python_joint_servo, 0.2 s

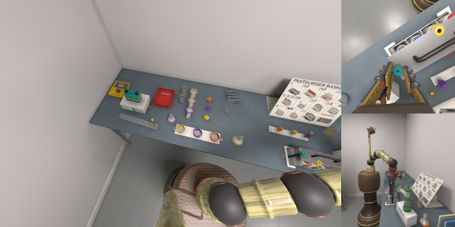R joints 62 63 7 37 0 73 145, 429 -738 131, 0 0 -100, 45 90 0, 26. Torso joints 280. Base. Camera 39 200 894, 45 15 -88, 30 -95 -1
arm.servo_j([1.077, 1.097, 0.119, 0.641, 0.002, 1.279, 2.525])
arm.gripper.move(0.026)
torso.move(0.280)
base.move(0.000, 0.000, 0.000)

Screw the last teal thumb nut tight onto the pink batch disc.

arm.servo_j([1.076, 1.087, 0.124, 0.651, -0.001, 1.268, 2.832])
arm.gripper.move(0.041)
